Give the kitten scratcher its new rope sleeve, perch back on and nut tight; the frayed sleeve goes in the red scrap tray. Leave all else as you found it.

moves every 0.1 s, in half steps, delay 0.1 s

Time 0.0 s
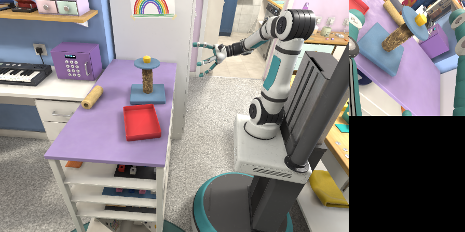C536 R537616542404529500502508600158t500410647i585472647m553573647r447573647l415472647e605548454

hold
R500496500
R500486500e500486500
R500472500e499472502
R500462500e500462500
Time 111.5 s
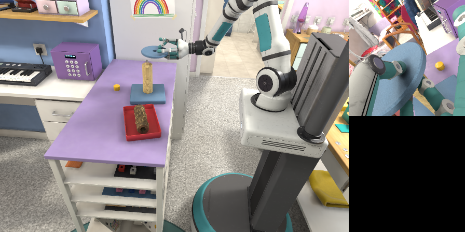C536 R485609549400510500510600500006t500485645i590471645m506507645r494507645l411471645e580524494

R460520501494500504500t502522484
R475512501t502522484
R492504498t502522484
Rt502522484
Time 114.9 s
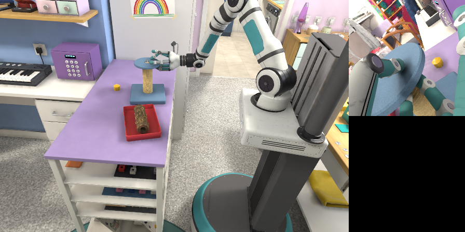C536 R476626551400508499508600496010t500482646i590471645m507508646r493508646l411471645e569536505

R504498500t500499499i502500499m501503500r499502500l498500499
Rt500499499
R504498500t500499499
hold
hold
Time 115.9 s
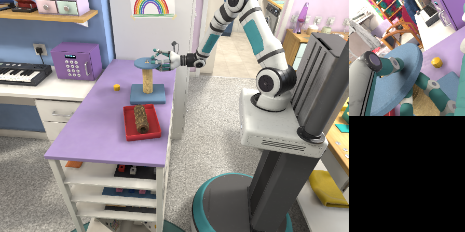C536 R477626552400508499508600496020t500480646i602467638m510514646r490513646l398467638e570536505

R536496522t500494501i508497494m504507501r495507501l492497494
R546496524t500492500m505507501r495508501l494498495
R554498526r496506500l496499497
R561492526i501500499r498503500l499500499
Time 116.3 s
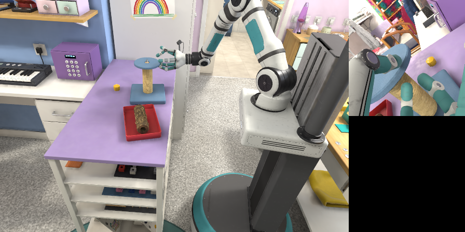C536 R485626557400508499508600496035t500474647i612464630m515520647r485520647l388464630e574536507

R559472525l497499497
R552456522l498499498
R539452516l498499498
R528460511
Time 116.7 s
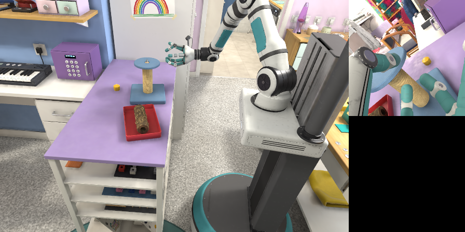C536 R497619562400508500508600496039t500472647i611464631m516522647r484522647l388464630e581533508

R514478504
hold
hold
R501498498
hold
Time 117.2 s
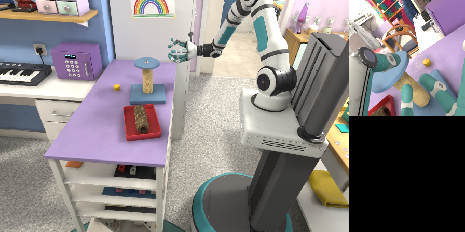C536 R500616564400508499508600496039t500472647i611464631m516522647r484522647l387463629e584530506

B503497500
B512489500
B522479500
B531471500
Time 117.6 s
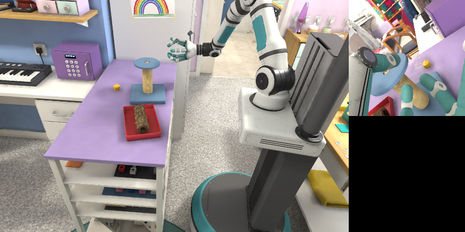C536 R498615566400507500507600496039t500472647i611464631m516522647r484522647l387463629e583530508

B537465500
B542461500
B544459500
B542460500
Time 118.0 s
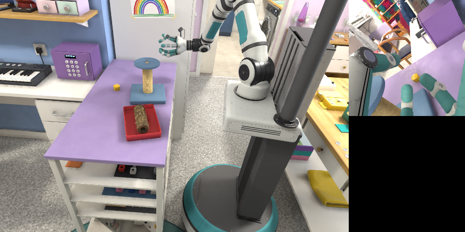C536 R484615586400508499508600496039t500472647i611464631m516522647r484522647l387463629e570530526

B538464500
B532470500
B524477500
B515486500
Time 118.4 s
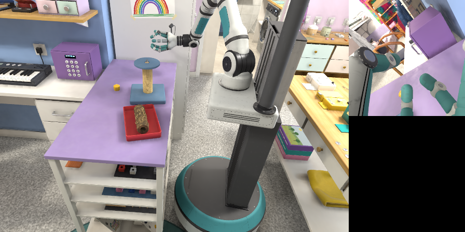C536 R471616605400508499508600496039t500472647i611464631m516522647r484522647l387463629e557530545

hold
hold
hold
hold
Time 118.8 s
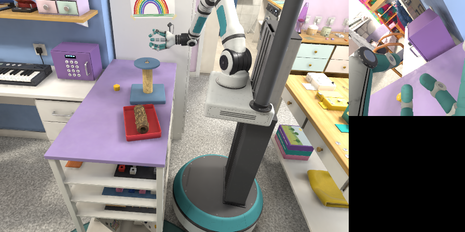C536 R470615607400508499508600496039t500472647i611464631m516522647r484522647l387463629e554530549

hold
hold
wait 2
Rt500495501i500500499m503505501r497504501l503501502
Rt500478505i493502505m513518505r487518505l510503508
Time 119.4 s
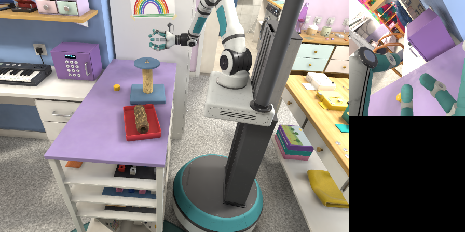C536 R470616607400508499508600496039t500472647i611464631m516522647r484522647l387463629e554530549

Rt500457504i483505511m526536504r474536504l519506513
Rt500449499i479507512m530542499r470541500l522507514
Rt500460495i484505508m525535495r475535495l519506511
Rl511504506
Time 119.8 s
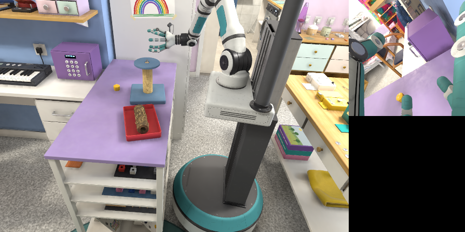C536 R470616607400508499508600496131t500424650i591470646m543559651r458559651l407470643e554530549

Rt500491497
Rt500497499
Rl501500500
R501498498t500502500m500500499r500499500l501500500
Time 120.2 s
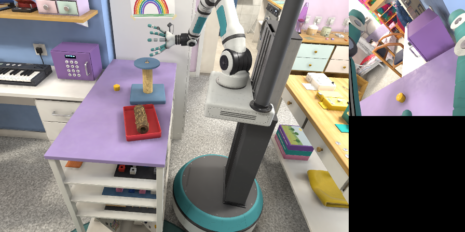C536 R470616607400508499508600496158t500410647i585472647m552573647r448572647l414472647e554530549

R487502494512492499500t500510500i496501500m498497499r502497500l504501500
R467508485527480495500t500513500i493502500m496494500r504494500l507502500
R453512478542470491500t500511500i491503500m495492500r505492500l509503500
R448514475552464489500t500507500i490503500m494491500r506492500l510503500
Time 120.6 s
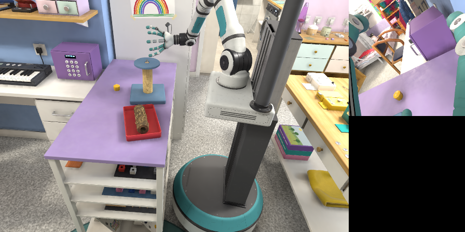C536 R466617606401510493510599506152t500419647i581473647m550569647r450569647l419473647e552532550

R448516473557460492500t500505500i490503500m494491500r506491500l510503500
R453514473558460494500t500504500i491503500m494492500r506492500l510503500
R457514473558460494500t500504500i491503500m494492500r506491500l510503500
R460514472559458497500t500505500i491503500m493491500r506491500l510504500
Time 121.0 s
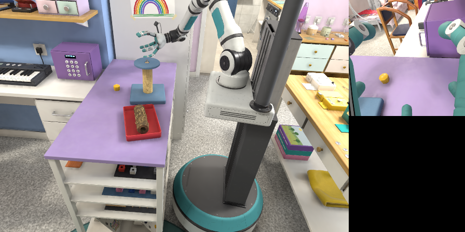C536 R455621600407524472508587549129t500427647i569477647m543559647r457559647l431477647e546535552

R463516471558456499500t500506500i491503500m493491500r506491500l510504500
R464516472556456498500t500507500i490503500m494491500r507491500l510504500
R466514473555454500500t500508500i490503500m494491500r507491500l511503500
R467514471555454501500t500508500i490504500m493491500r507491500l511503500
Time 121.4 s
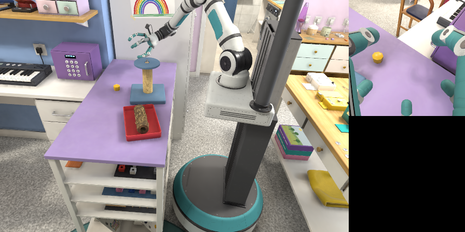C536 R446625593420542457486557581108t500434647i559481647m535548647r464548647l443482647e540538551

R470516470552452502500t500508500i490504500m493491500r507491500l511503500
R471516468552450502500t500508500i489504500m493491500r507491500l511504500
R471518468556444502500t500509500i489504500m496494500r503495500l510503500
R471518467558438503500t500510499i494502499m497495499r503495499l506502499
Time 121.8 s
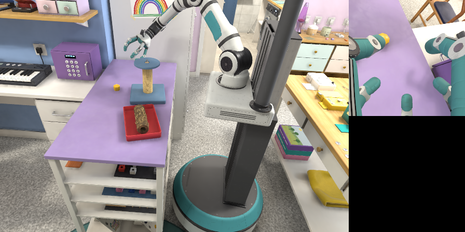C536 R439630587437560451453520586083t500444647i547485647m528538647r473538647l455485647e533540549

R472518465557434505500t500511499i494502499m497496499r503496499l504501499
R472520465556432504500t500508500i498501499m499499499r501499499
R471522462554430503500t500505499i488504497m493491497r507491497l511504497
R472524460552428502500t500500501i499500500m499499500r501499500l501500500
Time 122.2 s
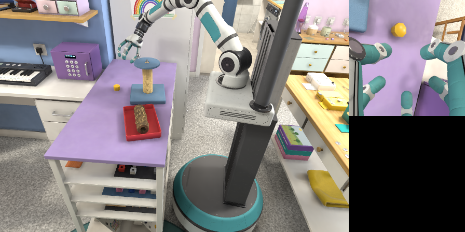C536 R433635580458580456417486553067t500456646i539488646m524533646r476533646l462487646e525542544

R473526459548426501500t500502501m500500501r500500501
R475528455547424498500t500505499i496501499m498497499r503497499l503501499
R474530452544422496500t500501500i502499501m501502501r499502501l497499501
R475530450540420495500t500501500
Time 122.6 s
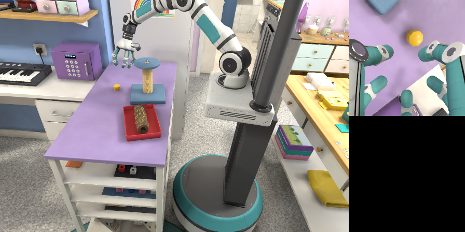C536 R427642572479594472403476491061t500459647i536488646m522530646r478530646l465488646e517543536

R476534449537420493500
R477538445532424493500
R481534451526438492500
R487526463519456493500
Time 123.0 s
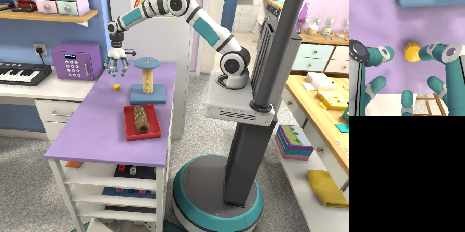C536 R422650561496600492427491432063t500460647i537488647m523532647r477532647l462488647e509546527

R492514479510476498500
R499504493503492499500
hold
hold
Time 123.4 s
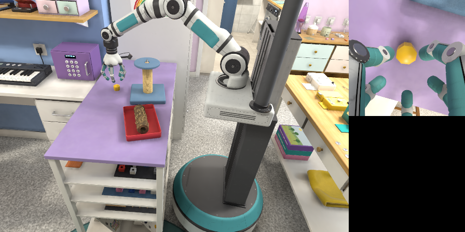C536 R420654556500600500443500418063t500460647i537488647m523532647r477532647l462488647e506548523

R504524502t500501500i499501500m500499500r500499500l501500500
R504548502t500504500i495502500m498496500r502496500l504502500
R504558502t500505500m497496500r503496500l505502500
R503552504t500506500i494502500m496495500r504495500l506502500
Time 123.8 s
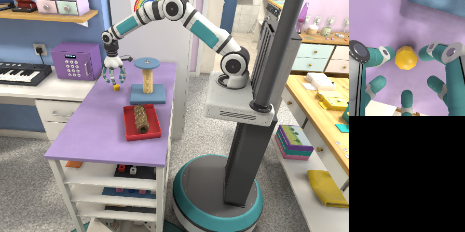C536 R420660556500600500443500418061t500462647i536488647m523531647r477531647l463488647e504551523

R504540502t500507500i493502500m495494500r505494500l507502500
R504526502t500509500i491503500m494492500r506492500l509503500
R503514499t500505500i494502500m497496500r503495500l510503500
Rt500505500i494502500m497495500r503495500l505502500
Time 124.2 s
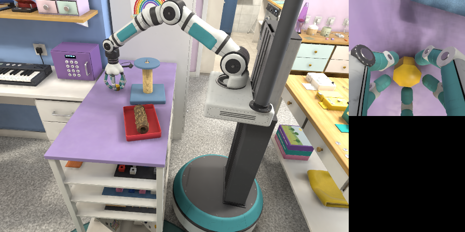C536 R420670556500600500443500418044t500470647i528491647m517524647r482524647l471491647e502555524

Rt500501499i498501499m499499499r501499499l501500499
Rt500508497i489504495m493490495r507491495l509503495
R502498501t500515493i480506488m488483489r513483489l519506489
Rt500514494i481506490r512484490l518506491
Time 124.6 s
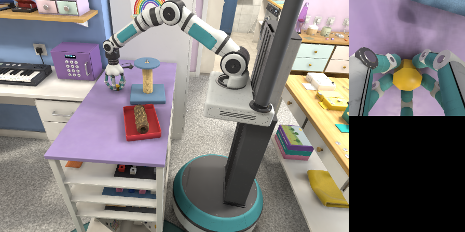C536 R420670556500600500443500418036t500474646i524492647m515521646r485521646l476492646e502555524

Rm490485491r511485491l516506492
Rt500513494m490484491
R502492501t500513493i481506490r511484490l517506491
R502468501t500514493m489483490
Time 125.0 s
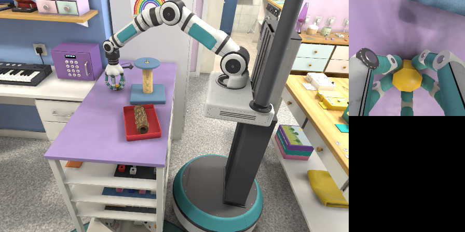C536 R420670556500600500443500418033t500475646i523493646m514520646r486520646l478493645e502555524

R504440500500498500500r511483490l518506490
R510408498500492500500i480506489m489482489r512483489
R515386496500482500500t500515493r512482489l519506490
R520376494500464500500t500516492i478507488m488481488r513481488l520507489
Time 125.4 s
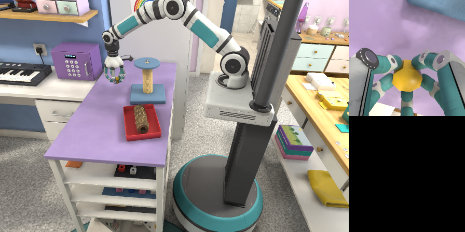C536 R421655556500600500447500415033t500475646i523493646m514520646r486520646l478493645e506549523

R528378493500446500500t500518491i476508486m486479486r514479486l523508487
R535386492500436500500
R543396489498430499500
R552408484499428497500
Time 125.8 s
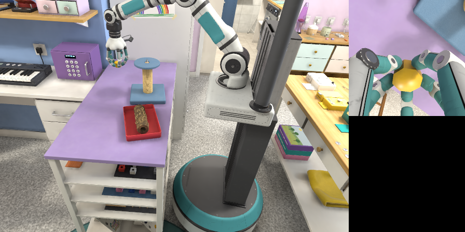C536 R428629554499600500486500401032t500475646i523493646m514520646r486520646l478493645e516535519

R561422482501430498500
R576436479500430500500
R589448476498430499500
R600458472498430499500
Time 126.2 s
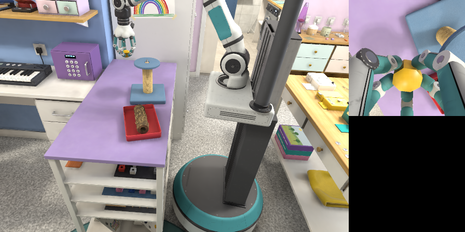C536 R442613549499600500540501408032t500476646i523493646m514520646r486520646l478493645e531523514

R605470470500434500500m487478486l522508486
R594482474501448498500
R576494479499462497500
R549512485499480497500
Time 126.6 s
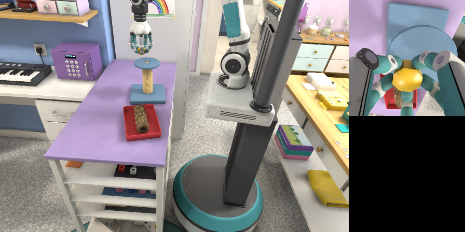C536 R463608543499600500576501435032t500476646i523493646m514520646r486520646l478493645e551514506

R528522493
R512516497
R506504501500500500500
hold
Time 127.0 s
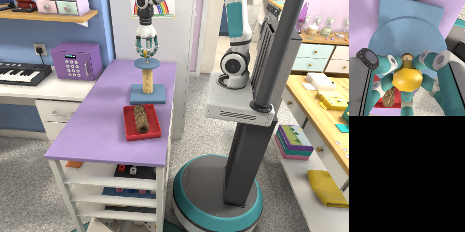C536 R469611541500600500579500439032t500476646i523493646m514520646r486520646l478493645e556512504

R502498501
R502500501
R501508503
R501516503
R501518503
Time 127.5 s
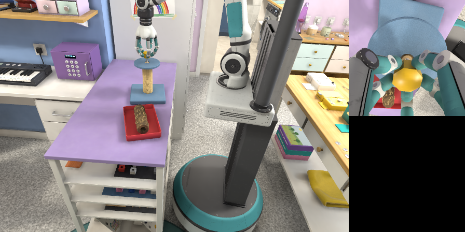C536 R469612542500600500579500439032t500476646i523493646m514520646r486520646l478493645e556512504

R502514501
R502514501t500518490m488478486r513479486
R502514501500506500500
R502508501500544500500
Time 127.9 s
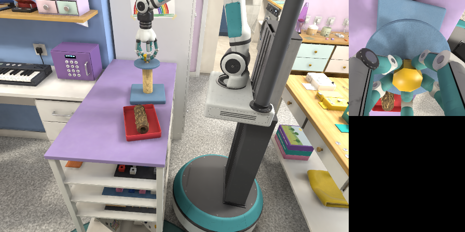C536 R468616542500600500579500439032t500476646i523493646m514520646r486520646l478493645e554513505

R502500501499582502500
R502498501499600502500
R502500501500604500500
R502500501500602500500
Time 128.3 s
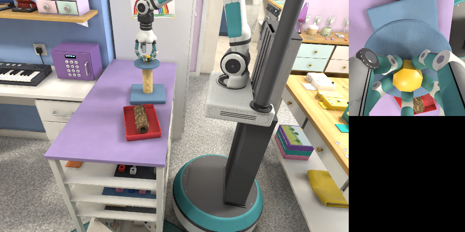C536 R468617542500600500538500408032t500476646i523493646m514520646r486520646l478493645e554513505

R502498501500602500500
R502498501500604500500
R502500501500604500500
R502500501499602502500
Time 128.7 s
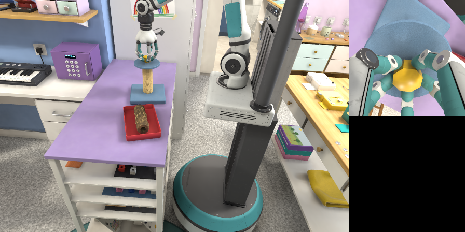C536 R469617542500600500461500408032t500476646i523493646m514520646r486520646l478493645e554513505

R500498500499602502500r512478486l522507487
R500500500500602500500
R500500500500602500500
R500500500500604500500
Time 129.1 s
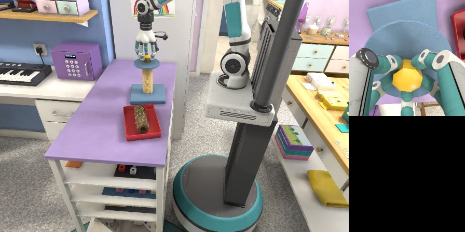C536 R469617542500600500407500462032t500475646i523492646m514520645r486520645l478493645e554513505

R500500500500604500500
R500500500500602500500
R500500500502602501500
R500500500502602501500
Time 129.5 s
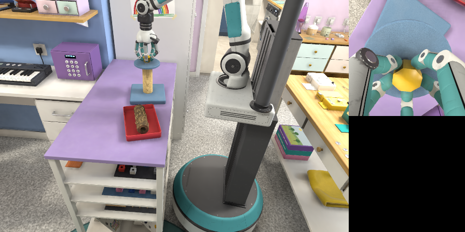C536 R469617542500600500408501539032t500475646i522492646m514519645r486519645l478493645e553513505

R500500500499602502500
R500500500499604502500
R500500500500604500500i477509486r512478486
R499500502500602500500
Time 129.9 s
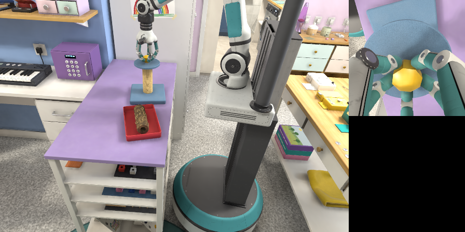C536 R469617542500600500463500593032t500475646i522492646m514520645r486519646l478493645e554513505

R499500502500602500500
R499500502500602500500
R499500502500604500500
R499500502501604498500
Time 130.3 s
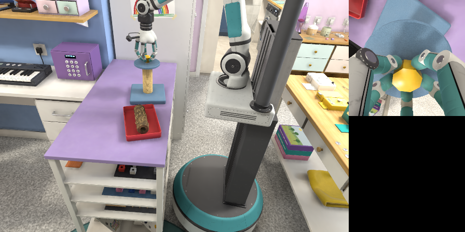C536 R469617542500600499539501592032t500475646i522493646m514520645r486519646l478493645e554513505

R499500502501602498500
R499500502502602501500
R502500501502602501500
R501500503500602500500t500517491i478508488m489479487r512479487l521508487
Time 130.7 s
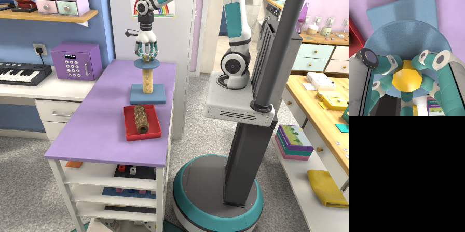C536 R469617542500600500593500537032t500476645i522493645m514520645r486519646l478493645e554513505

R501500503500574500500t500509496i489504495m495489495r506489495l511504495
R502500501500530500500t500499500i499500500m499500500r500499500l501500500
Ri501500500m500501500r499500500l499500500
R501500503500496500500r499500500
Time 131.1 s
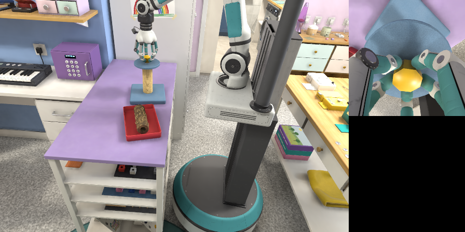C536 R469617542500600500599500485034t500475646i523492646m514521646r486520646l477493646e554513505

R501500503500494500500t500500499i500500499m500500499r500500499l500500499
R502500501500494500500t500499499i501500499m501500499r499500499l499499499
R502500501500468500500t500494500i506498500m504503500r497504499l495498500
R502500501500428500500t500493501i508497501m505505501r496505500l493497501
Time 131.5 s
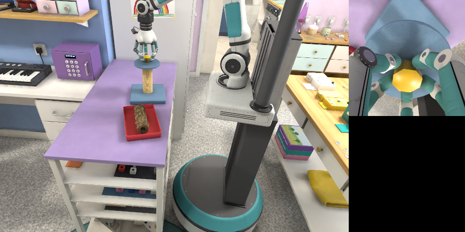C536 R468617542500600500599500488037t500473645i524492646m515522646r484522646l476492645e554513505

R502498501500406500500t500495501i506498501m505505501l494498501
R502498501500400500500m502502501
R502498501500398500500
R502498501500398500500
